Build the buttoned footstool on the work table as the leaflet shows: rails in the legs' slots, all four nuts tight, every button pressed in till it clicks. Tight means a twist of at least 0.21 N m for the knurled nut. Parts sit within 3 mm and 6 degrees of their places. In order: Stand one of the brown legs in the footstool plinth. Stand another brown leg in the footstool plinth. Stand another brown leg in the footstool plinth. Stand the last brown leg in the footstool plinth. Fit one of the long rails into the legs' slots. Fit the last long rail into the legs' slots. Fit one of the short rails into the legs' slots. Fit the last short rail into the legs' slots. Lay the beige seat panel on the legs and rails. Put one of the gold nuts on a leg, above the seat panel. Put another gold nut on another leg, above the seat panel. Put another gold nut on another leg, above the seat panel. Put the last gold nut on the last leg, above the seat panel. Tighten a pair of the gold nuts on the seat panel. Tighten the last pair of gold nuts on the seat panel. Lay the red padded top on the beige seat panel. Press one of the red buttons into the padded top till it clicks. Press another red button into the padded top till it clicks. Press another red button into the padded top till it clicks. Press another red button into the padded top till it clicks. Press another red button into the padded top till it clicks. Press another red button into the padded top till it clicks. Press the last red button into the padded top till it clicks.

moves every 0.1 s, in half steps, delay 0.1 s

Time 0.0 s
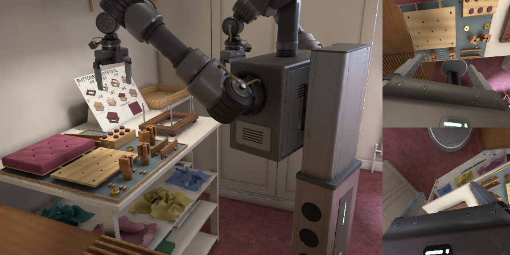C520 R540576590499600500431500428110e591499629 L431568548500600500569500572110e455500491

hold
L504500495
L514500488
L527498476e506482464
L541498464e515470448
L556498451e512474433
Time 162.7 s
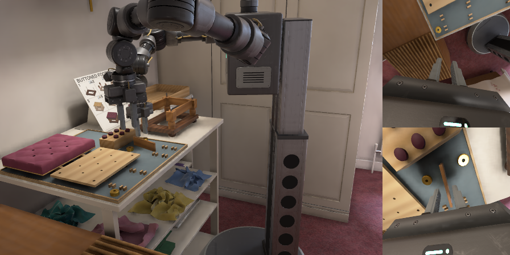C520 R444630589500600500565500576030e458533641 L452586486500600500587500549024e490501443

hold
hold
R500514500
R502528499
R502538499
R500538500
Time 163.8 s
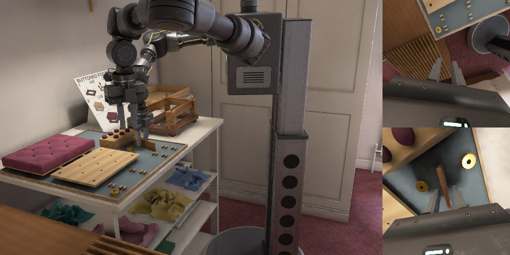C520 R444641589500600500565500576030e459542640 L452586486500600500587500549024e490501443

hold
hold
hold
hold
hold
R500486500
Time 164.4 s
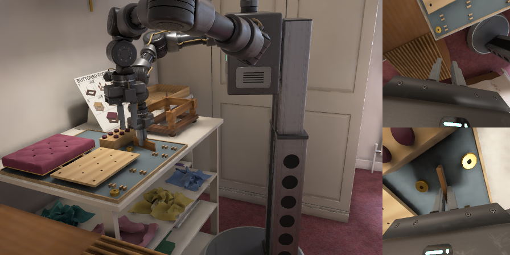C520 R444641589500600500565500576007e459542640 L452586486500600500587500549024e490501443

R500470500
R500464500
R501468502
R501480502
R500492500
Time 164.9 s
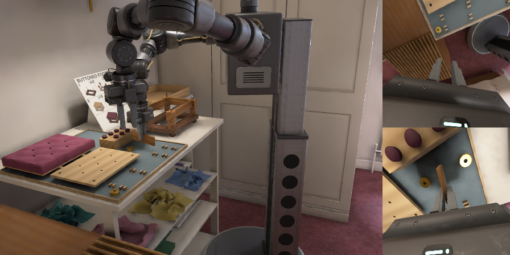C520 R444634590500600500565500576007e459537642 L452586486500600500587500549024e490501443

hold
hold
R503494508500498500500e499488506
R505486518
R507476534500496500500
R510466549500492500500
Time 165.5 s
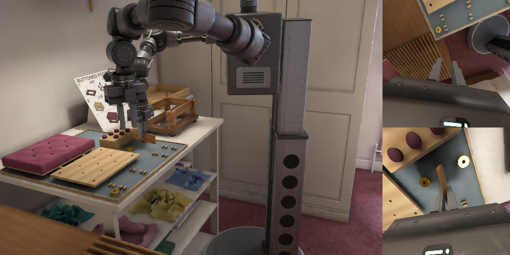C520 R444633591500600500564500577007e458535643 L452586486500600500587500549024e490502443

R513456564500490500500
R517448576502490499500
R519444582500488497500
R518442585499488498500
R518440585500488500500e526446582
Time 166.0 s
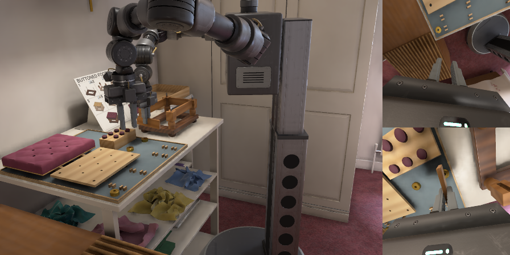C520 R448619610500600500556500583007e461523666 L452586486500600500587500549024e490502443

R520444584502488499500e531444579
R518452581502488499500
R516462572500488497500
R514474561500490497500
R509486547500494500500
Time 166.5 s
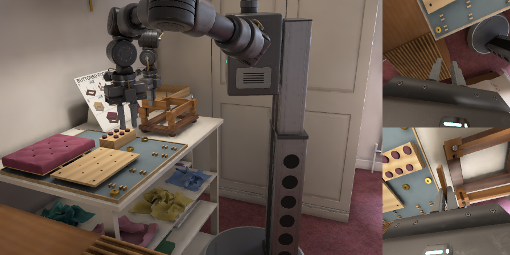C520 R453607631500600500547500588007e470512685 L452586486500600500587500549024e490502443

R506496533500496500500
R504500519
R503502508
hold
hold
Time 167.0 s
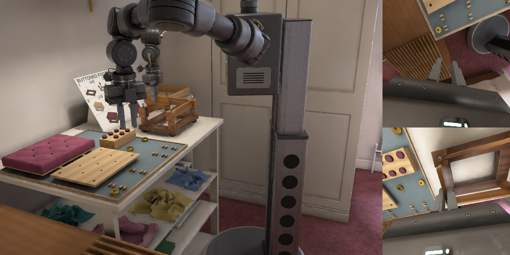C520 R454606637500600500545500589007e472512690 L452586487500600500587500549024e490502443

hold
hold
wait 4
R498512501
R497524502
R497526502
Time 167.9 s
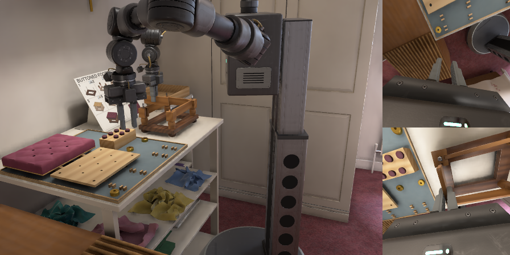C520 R454608637500600500545500589007e472514690 L452586486500600500587500549024e490502443

R498522501501500502500
R500518500
R502516499
R500514500
R500516500
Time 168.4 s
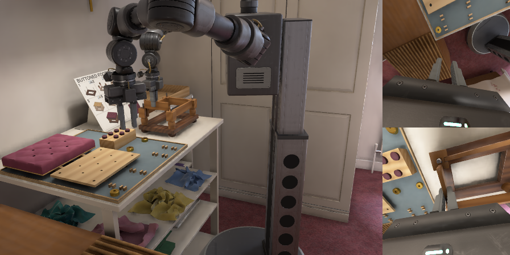C520 R454613637500600500545500589007e471517689 L452586486500600500587500549024e490502443

hold
hold
hold
hold
R500496503
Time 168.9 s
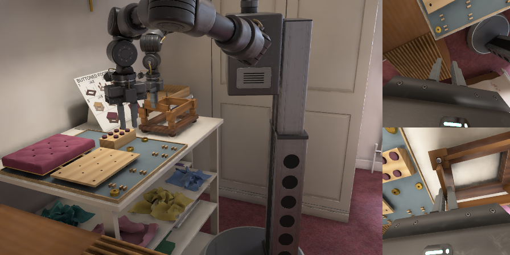C520 R454614637499600501545500590007e470518689 L452586486500600500587500549024e490502443

R500484503
R500472500
R502466499
R502468499
R500476500e504476499
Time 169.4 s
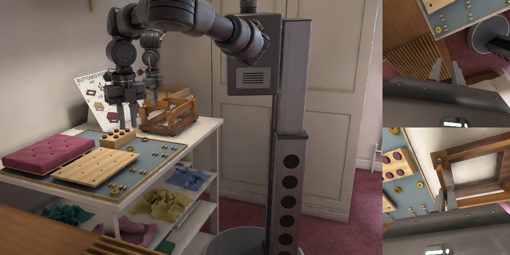C520 R454608637500600500545500589007e472514690 L451586487500600500587500549024e490502443

R500486500
hold
hold
hold
R500500500
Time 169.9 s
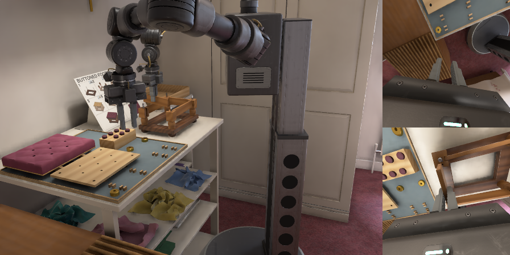C520 R454606637500600500545500589007e472512689 L452586486500600500587500549024e490502443

hold
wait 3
R503500500497500492500
R503498500494500487500
R502498499492500486500
R503498498494500487500
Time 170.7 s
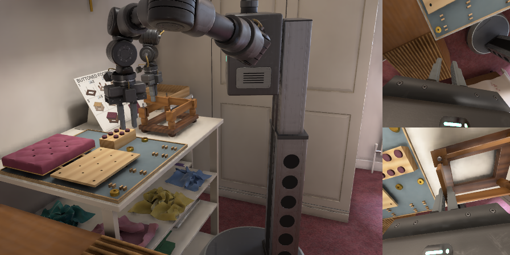C520 R454606637507600497545500590007e472513690 L452586486500600500587500549024e490502443

R503500498494500492500
hold
hold
R500498500
hold
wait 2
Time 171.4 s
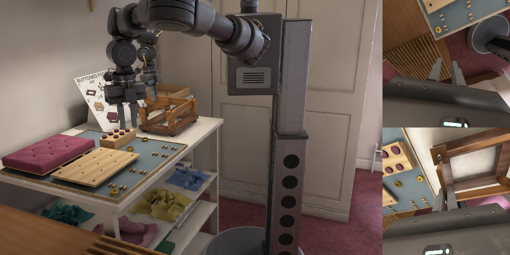C520 R454606637510599494545500590007e473513691 L452586486500600500587500549024e490502443

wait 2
R501514502
R501526502
R501528502
R501522502
R500518500
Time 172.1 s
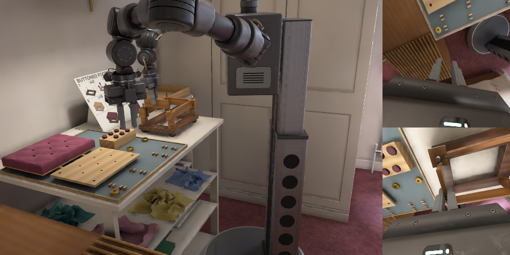C520 R454611637511599494544500590007e472517691 L451586487500600500587500549024e490502443

R500516500
R500516500
R500514500
R500508500
hold
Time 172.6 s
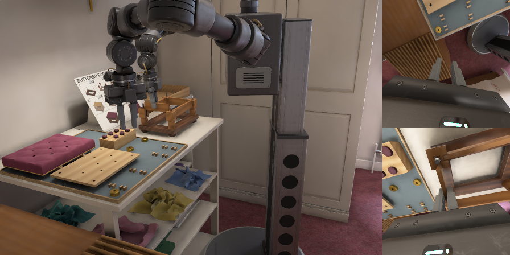C520 R454615637510599494545500590007e471520691 L451586486500600500587500549024e490502443

hold
R502516499
R500532500
R500538500
R500532500
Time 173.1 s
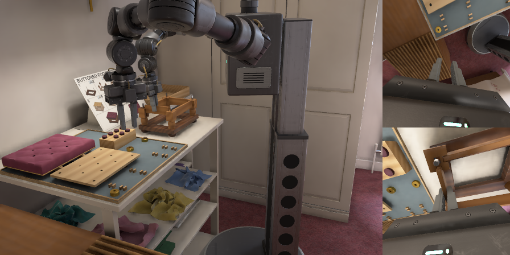C520 R454620637511599494545500590007e470524690 L452586486500600500587500549024e490502443

R501520502
hold
hold
R500502500502500499500
hold
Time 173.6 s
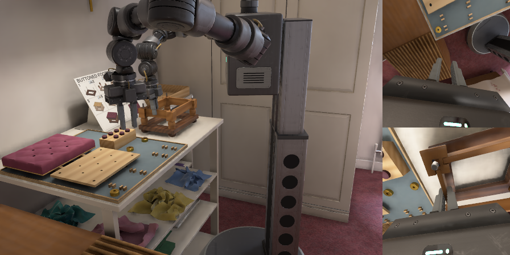C520 R454622637510599495544500590007e470525690 L452586486500600500587500549024e490502443

hold
R501500502499500498517
R501498502
hold
hold
